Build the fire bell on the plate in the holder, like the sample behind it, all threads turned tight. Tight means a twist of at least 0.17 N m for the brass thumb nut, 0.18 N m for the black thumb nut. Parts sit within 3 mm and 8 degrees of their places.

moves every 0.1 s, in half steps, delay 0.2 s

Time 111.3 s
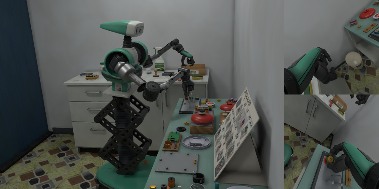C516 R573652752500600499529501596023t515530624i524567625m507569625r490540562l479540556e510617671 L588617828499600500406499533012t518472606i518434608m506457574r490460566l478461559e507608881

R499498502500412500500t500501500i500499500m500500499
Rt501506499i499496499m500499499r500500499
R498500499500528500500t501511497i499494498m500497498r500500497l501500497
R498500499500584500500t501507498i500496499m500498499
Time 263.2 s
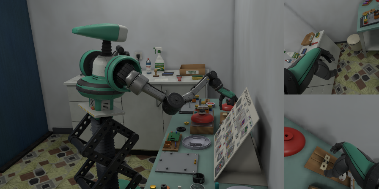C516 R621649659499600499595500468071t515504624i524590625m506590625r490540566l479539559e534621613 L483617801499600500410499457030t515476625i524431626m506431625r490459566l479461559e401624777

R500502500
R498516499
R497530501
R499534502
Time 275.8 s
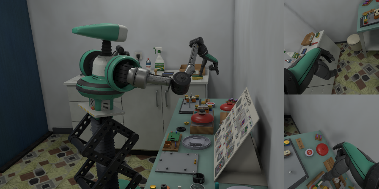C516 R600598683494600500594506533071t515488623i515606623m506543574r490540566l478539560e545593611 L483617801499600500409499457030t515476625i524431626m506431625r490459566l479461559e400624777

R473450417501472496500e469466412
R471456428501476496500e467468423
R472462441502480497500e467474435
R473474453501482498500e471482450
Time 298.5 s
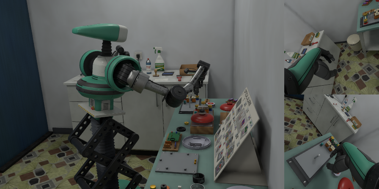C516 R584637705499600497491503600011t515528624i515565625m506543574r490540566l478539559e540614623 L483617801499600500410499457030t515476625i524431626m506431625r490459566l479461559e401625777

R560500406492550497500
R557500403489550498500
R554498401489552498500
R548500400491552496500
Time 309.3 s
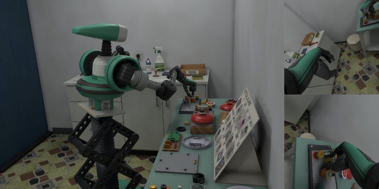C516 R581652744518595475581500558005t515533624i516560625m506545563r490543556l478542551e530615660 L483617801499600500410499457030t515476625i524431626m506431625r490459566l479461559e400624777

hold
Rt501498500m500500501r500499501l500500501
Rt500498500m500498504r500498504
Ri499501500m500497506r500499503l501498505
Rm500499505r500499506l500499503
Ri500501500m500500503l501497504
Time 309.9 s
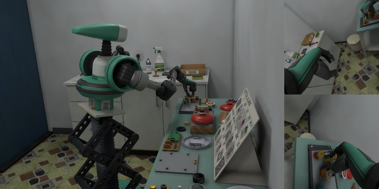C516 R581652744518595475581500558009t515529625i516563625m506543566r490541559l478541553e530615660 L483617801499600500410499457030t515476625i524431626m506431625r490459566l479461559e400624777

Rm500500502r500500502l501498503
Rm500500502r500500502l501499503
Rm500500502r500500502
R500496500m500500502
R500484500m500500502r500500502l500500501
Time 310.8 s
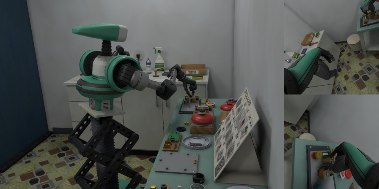C516 R581648744518595475581500558009t515529624i516564625m506543572r490541566l479538559e530614660 L483617801499600500410499457030t515476625i524431626m506431625r490459566l479461559e400624777

hold
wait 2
Rt500496501i500506502m500500505
Rt500483502i500517502m499504521
Rt500469501i502531501m498525542
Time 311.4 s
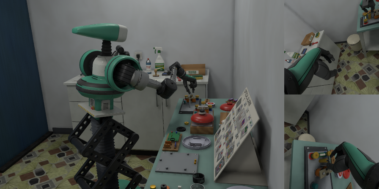C516 R581645744518595475581500558010t515529624i516564625m506543574r490540566l479538559e531613660 L483617801499600500410499457030t515476625i524431626m506431625r490459566l479461559e400624777

Rt500465498i506531498m498551544
Rt500475496i506524496m500553528
Rt500487497i506511497m502539509
Rm502519500
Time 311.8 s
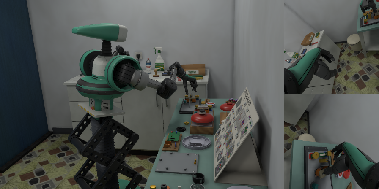C516 R581645744518595475581500558077t515496625i519597627m504578623r490540566l479538559e531612660 L483617801499600500410499457030t515476625i524431626m506431625r490459566l479461559e400624777

hold
hold
R503490471t500503501i500498500m500497500
R505482441t500509501i500493500m500491500
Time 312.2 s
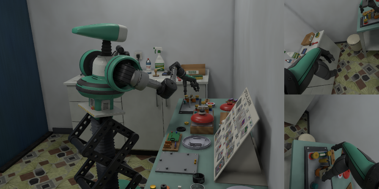C516 R581645744518595475581500558096t515488623i523603625m506606625r490540566l479538559e531612660 L483617801499600500410499457030t515476625i524431626m506431625r490459566l479461559e400624777

R508476419t500514501i500490500m500488500e527514427
R509474415t500513500m500488500
R510474413499502502500t500511500i501492499m500488500
R508474412t500512500i501490500m500488500
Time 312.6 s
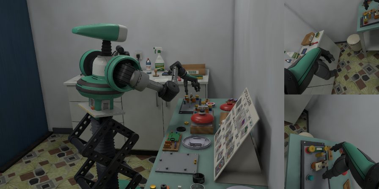C516 R582642735518595476581499558085t515497625i523595626m506598625r490540566l479538559e534615651 L483617801499600500409499457030t515476625i524431626m506431625r490459566l479461559e400624777

R508472412t500515500i500489500m500488500
R508472412t500513500i500488500m500488500
R508474412500502500500t500510500i500488500m500488500
R508474412t500509500i500488500m500489500
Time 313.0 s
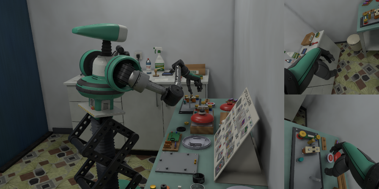C516 R584636717518595476582499558056t515512624i524583626m506583625r490540566l479538559e537617636 L483617801499600500410499457030t515476625i524431626m506431625r490459566l479461559e401624777

R508474412t500502500i500498500m500498500l500501500e502490425
R510472413499502502500t500499500i500498500m500499500
R510472413t500502500i500498500m500498500
R508474412t501505499i500495499m500496499
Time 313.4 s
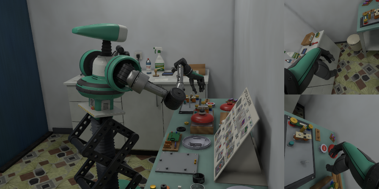C516 R586630697518595476582499557033t515523624i524571626m506571625r490540566l479539559e538616617 L483617801499600500409499457030t515476625i524431626m506431625r490459566l479461559e401624777

R508474412t500502500i500498500m500498500
R508474412t500503500i500498500m500499500
R509472415497502501500t500507498i499496499m500497499r500500498l500500499
R508472412t500501500i499500500m500499500r500500501l500500501
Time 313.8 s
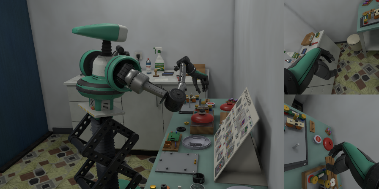C516 R588625679517595476583499556028t515525624i524568625m506568625r490540566l478539559e535613601 L483617801499600500410499457030t515476625i524431626m506431625r490459566l479461559e401624777

R508474412500502500500t500498500i500502500r500500501
R509474415
R507476421e469454431
R507478432499502502500m500501500e473454443
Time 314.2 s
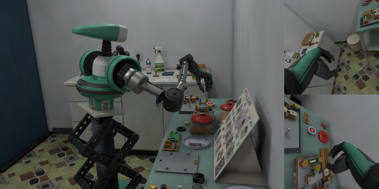C516 R589619661517595475583499556025t515527624i523568625m506567625r490540566l478539560e530606586 L483617801499600500409499457030t515476625i524431626m506431625r490459566l479461559e401624777

R503488459
hold
R500500500
hold
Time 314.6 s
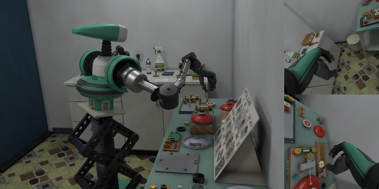C516 R590616650517595475583500555027t515526624i524568625m506568625r490540566l478539560e526600578 L483617801499600500410499457030t515476625i524431626m506431625r490459566l479461559e400624777

B500500499
B498500492
B496499479
B492497464
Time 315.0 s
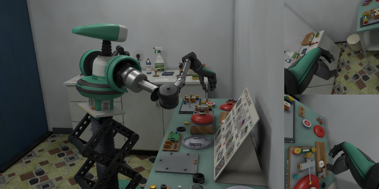C516 R590616650517595475584500555028t515526624i524568625m506568625r490540566l478539560e526600578 L483617801499600500409499458030t515476625i524431626m506431625r490459566l479461559e401624777

B489496450
B486496438
B484496429
B483496424
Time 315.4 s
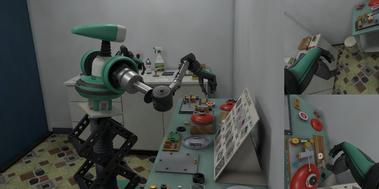C516 R585616630514595473589500545028t515526624i524568625m506568625r490540566l478539560e510600564 L495617793499600500405499468030t515476625i524431626m506431625r490459566l479461559e413624778

B483496423
B483496425
B485496431
B487496439
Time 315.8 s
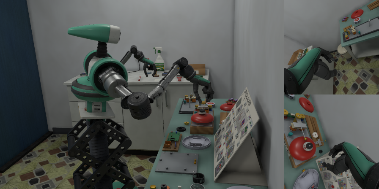C516 R568616595508595471597500525028t515526624i524568625m506568625r490540566l478539560e481600545 L515617772499600500401499489030t515476625i524431626m506431625r490459566l479461559e432624776

B489497451
B492497465
B496499480
hold
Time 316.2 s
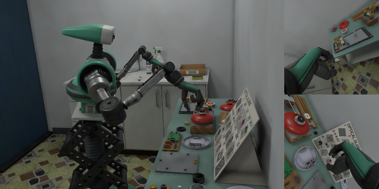C516 R552616572503595470599500510028t515526624i524568625m506568625r490540566l478539560e462600538 L526617756499600500400499504030t515476625i524431626m506431625r490459566l479461559e442624772

hold
hold
hold
hold
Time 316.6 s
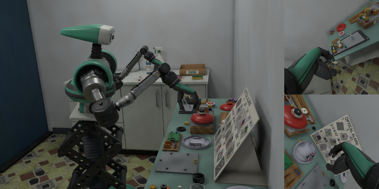C516 R548616568502595470600500507028t515526624i524568625m506568625r490540566l478539560e457600536 L529617752499600500400499507030t515476625i524431626m506431625r490459566l479461559e445624771

R486508471503500499500
R476518446504502501500e427424466
R474516445504502501500e425420469
R483508465504500501500e456468487
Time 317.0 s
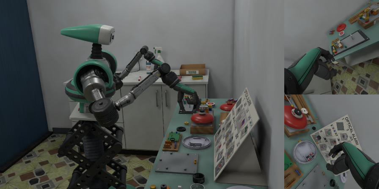C516 R547617564502596471600500507028t515526624i524568625m506568625r490540566l478539560e450594533 L529617752499600500400499507030t515476625i524431626m506431625r490459566l479461559e445624771

R488506475504498501500e477530502
R489510473
R487512470503502499500
R485510468503502499500
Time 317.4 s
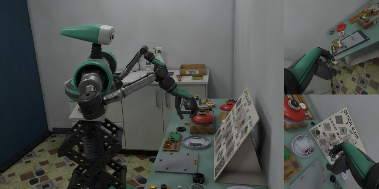C516 R543619557502597474600500507028t515526624i524568625m506568625r490540566l478539560e444595532 L528617752499600500400499507030t515476625i524431626m506431625r490459566l479461559e445624771

R479512455504500501500
R470520430506500502500
R460528411509502501500
R456532404509502501500
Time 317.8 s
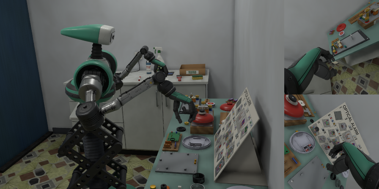C516 R540622549502597477600500507028t515526624i524568625m506568625r490540566l478539560e439607535 L529617752499600500400499507030t515476625i524431626m506431625r490459566l479461559e445624771

R454530402509502501500
R456530404508502503500
R458530405508502503500
R458530405507502500500
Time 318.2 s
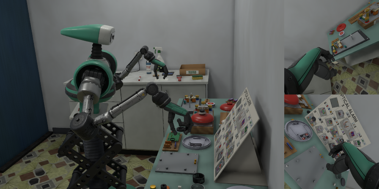C516 R531628529501599484600500506028t515526624i524568625m506568625r490540566l478539560e431618541 L529617752499600500400499507030t515476625i524431626m506431625r490459566l479461559e445624771

R458530405509502501500
R456528404509500501500
R458528405509500501500
R458530405507502500500
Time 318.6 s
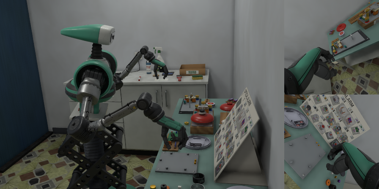C516 R522634510500600491600500505028t515526624i524568625m506568625r490540566l478539560e429620542 L529617752499600500400499507030t515476625i524431626m506431625r490459566l479461559e445624771

R458530405509502501500
R458528405509502501500
R464530421506502502500
R475538447
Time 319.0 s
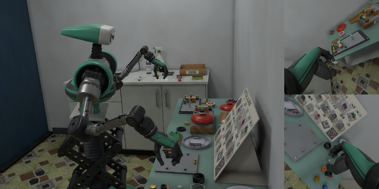C516 R514641491500600498600500504028t515526624i524568625m506568625r490540566l478539560e431617540 L529617752499600500400499507030t515476625i524431626m506431625r490459566l479461559e445624771

R488532475500500500500
R497516491500500500500
hold
hold
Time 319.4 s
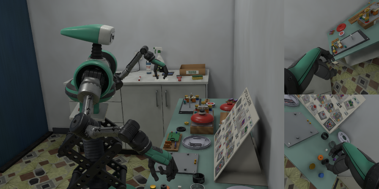C516 R509647481500600500600500504028t515526624i524568625m506568625r490540566l478539560e433615539 L529617752499600500400499507030t515476625i524431626m506431625r490459566l479461559e445624771

hold
R502516501
R503530502499500502500e496504502
R503538502
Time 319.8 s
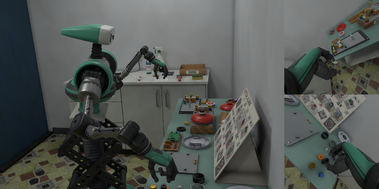C516 R509647481500600500600500504028t515526624i524568625m506568625r490540566l478539560e433615539 L529617752499600500400499507030t515476625i524431626m506431625r490459566l479461559e445624771

R502532501
R500526500
R500518500
hold
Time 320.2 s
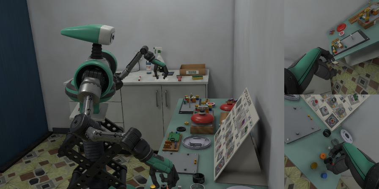C516 R510654481499600500600501504028t515526624i524568625m506568625r490540566l478539560e433616540 L529617752499600500400499507030t515476625i524431626m506431625r490459566l479461559e445624771

R500502500
hold
Rt500504500i500496500m500496500
hold
Ri500496500m500496500
